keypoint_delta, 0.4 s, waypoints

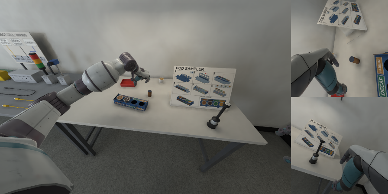R 535 378 164, 3 92 38, 28 -37 88, 49, tips 22 11 153, 22 105 155, 9 54 93. L -35 418 679, -20 90 39, -91 -2 -42, 49, tips 22 -10 153, 22 -105 155, 9 -54 92. Base. Head 30 40. Camera 546, 0 64 77, 100 0 0

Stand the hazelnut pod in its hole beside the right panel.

R501501500497501497500497504t500500500i500500500m500500500 L617503621495500494497497508t500500500i500500500m500500500 B500500500
